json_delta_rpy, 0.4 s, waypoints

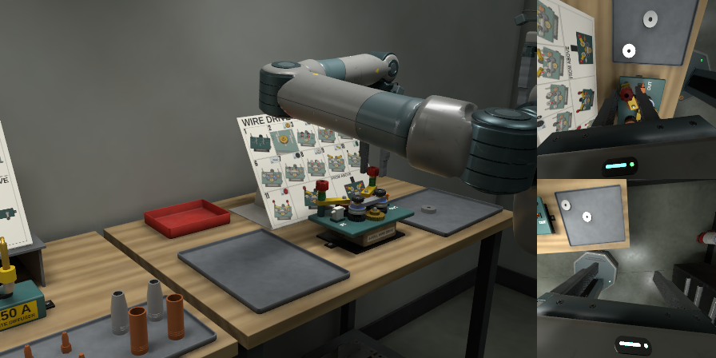R 433 -350 321, 0 0 -100, 0 -100 0, 128. L 583 53 143, 0 0 -100, -91 -42 0, 41. Base. Camera -433 881 499, 85 -44 -29, -46 -89 1

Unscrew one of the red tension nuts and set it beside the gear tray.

{"right": {"position": {"x": -0.1, "y": 0.0, "z": 0.0}, "rotation": {"roll": -0.1, "pitch": 0.0, "yaw": 0.0}}, "left": {"position": {"x": 0.7, "y": 0.5, "z": 0.2}, "rotation": {"roll": 0.1, "pitch": 0.1, "yaw": 1.9}, "grip": 0.00}, "base": {"forward": 0.0, "left": -0.1, "turn_left": 0.0}}
